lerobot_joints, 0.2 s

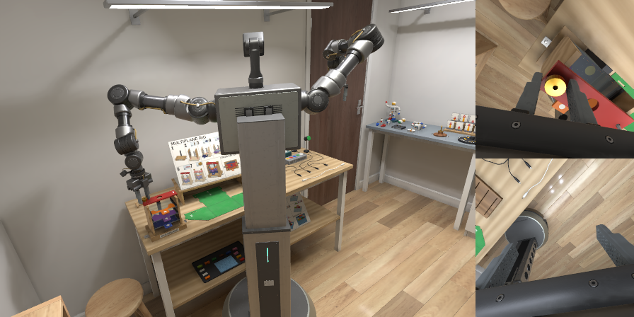R joints -19 133 23 109 -72 36 131, 426 -468 533, 0 0 -100, 0 -100 0, 110. L joints 145 71 87 125 38 -12 -42, -15 576 211, 0 0 -100, 85 -52 0, 35. Torso joints 915. Base. Camera -1141 64 840, 93 3 -37, 0 -100 -8
{"right_j1.pos": -19.4, "right_j2.pos": 132.8, "right_j3.pos": 23.1, "right_j4.pos": 109.2, "right_j5.pos": -72.4, "right_j6.pos": 36.5, "right_j7.pos": 131.3, "right_grip.pos": 100, "left_j1.pos": 144.8, "left_j2.pos": 70.9, "left_j3.pos": 87.4, "left_j4.pos": 125.3, "left_j5.pos": 38.4, "left_j6.pos": -12.0, "left_j7.pos": -42.3, "left_grip.pos": 32, "t1.pos": 915.2, "forward.pos": 0.0, "left.pos": 0.0, "turn_left.pos": 0.0}

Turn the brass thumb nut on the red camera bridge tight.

{"right_j1.pos": -19.4, "right_j2.pos": 132.7, "right_j3.pos": 23.1, "right_j4.pos": 109.3, "right_j5.pos": -72.4, "right_j6.pos": 36.4, "right_j7.pos": 131.3, "right_grip.pos": 100, "left_j1.pos": 145.4, "left_j2.pos": 71.0, "left_j3.pos": 86.9, "left_j4.pos": 125.1, "left_j5.pos": 38.5, "left_j6.pos": -11.9, "left_j7.pos": -9.5, "left_grip.pos": 32, "t1.pos": 915.2, "forward.pos": 0.0, "left.pos": 0.0, "turn_left.pos": 0.0}
